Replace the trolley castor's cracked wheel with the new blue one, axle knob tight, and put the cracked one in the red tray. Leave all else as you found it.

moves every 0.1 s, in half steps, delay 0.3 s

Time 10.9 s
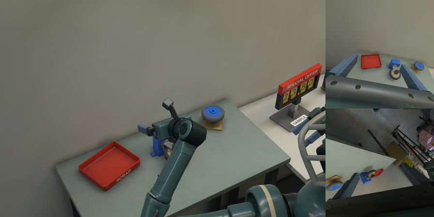C539 R615792567428565476499464407110e706799546 L491744536452547574586507551110e487772453

hold
B503502503
B512508510
B523516519
B533523527
B540528533
B545532537
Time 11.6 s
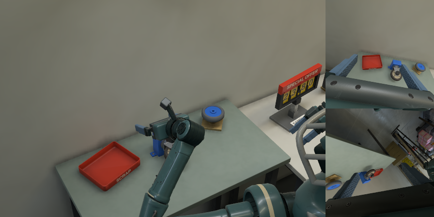C539 R611792570428565475501464407110e703799549 L487743536450547573585507553110e485772453

B546533539
B545532539
B540529535
B534524529
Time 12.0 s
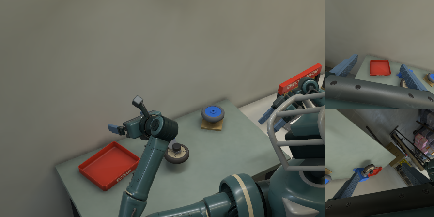C539 R583792584431565467511464407110e680799571 L463743538443547567579507561110e472772455

B525517521
B514510512
hold
hold
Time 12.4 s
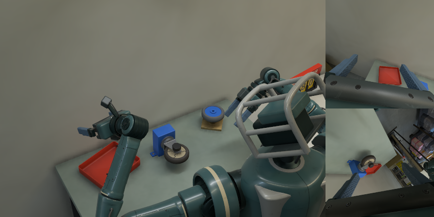C539 R558792594435565461519464409110e651799592 L443744536437547562573507568110e457772454

hold
hold
hold
hold
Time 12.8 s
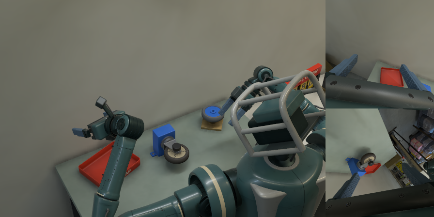C539 R553792595436565459521464409110e646799596 L439743535436547561571507570110e454772454

hold
hold
R490504502498506496460 L496514504501502501500
R480506504498514490460 L495532509504506501500
R466510507498524485460 L491552516506508503500
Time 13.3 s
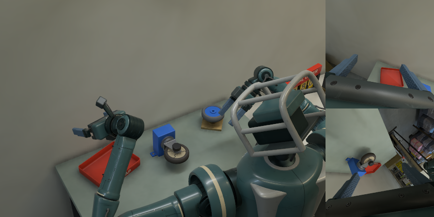C539 R553792595436565459521464409110e646799596 L439744535436547560571507570110e454772454

R457516509496532478460 L487570523507512504500
R450518511494538473466 L484582529509512505500
R445518510494542473500 L485588535512512505500
R446520505496544472500 L488588540513510506500e542580481
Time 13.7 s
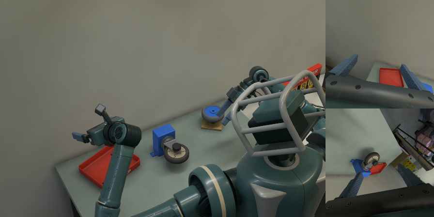C539 R547794596437570467505461408085e643798597 L437752538438544565574506567110e455780453

R449520505496544472500 L489586544513508506500e539562481
R451518504496544472500 L492580550512504505500
R452518499494544471500 L496576558510500504500
R455516497493544472500 L502568569504498498500
